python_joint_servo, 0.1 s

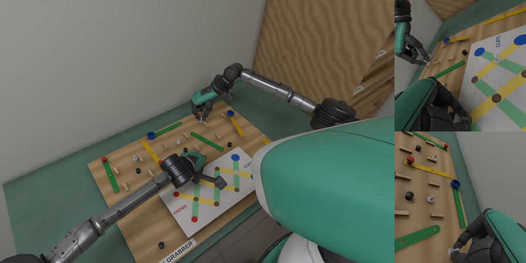R joints 78 43 -60 73 88 -66 -33, 640 -202 860, 0 -2 -100, 58 81 -2, 0, tips 15 39 124, 16 55 125, 7 44 68, -10 40 60, -21 40 55. L joints 95 40 -96 121 59 -50 35, 436 -34 847, 3 -4 -100, -57 82 -5, 0, tips 16 -37 125, 16 -57 126, 7 -45 62, -10 -43 55, -22 -42 51. Torso joints 191. Base. Camera 109 220 1502, 54 -41 -73, -59 -81 2
right.servo_j([1.357, 0.752, -1.055, 1.279, 1.539, -1.147, -0.573])
right.gripper.move(0.000)
right.move_thumb(0.015, 0.039, 0.124)
right.move_index(0.016, 0.055, 0.125)
right.move_middle(0.007, 0.044, 0.068)
right.move_ring(-0.010, 0.040, 0.060)
right.move_little(-0.021, 0.040, 0.055)
left.servo_j([1.661, 0.696, -1.674, 2.106, 1.035, -0.866, 0.617])
left.gripper.move(0.000)
left.move_thumb(0.016, -0.037, 0.125)
left.move_index(0.016, -0.057, 0.126)
left.move_middle(0.007, -0.045, 0.062)
left.move_ring(-0.010, -0.043, 0.055)
left.move_little(-0.022, -0.042, 0.051)
torso.move(0.191)
base.move(0.000, 0.000, 0.000)

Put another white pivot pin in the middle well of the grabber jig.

right.servo_j([1.331, 0.845, -1.058, 1.533, 1.496, -1.164, -0.385])
right.move_thumb(0.016, 0.049, 0.120)
right.move_index(0.018, 0.044, 0.121)
right.move_middle(0.007, 0.044, 0.065)
right.move_ring(-0.010, 0.041, 0.057)
right.move_little(-0.021, 0.040, 0.053)
left.servo_j([1.664, 0.698, -1.672, 2.105, 1.042, -0.867, 0.612])
left.gripper.move(0.005)
left.move_thumb(0.016, -0.031, 0.125)
left.move_index(0.015, -0.063, 0.126)
left.move_middle(0.007, -0.045, 0.064)
left.move_ring(-0.010, -0.042, 0.056)
left.move_little(-0.022, -0.041, 0.052)
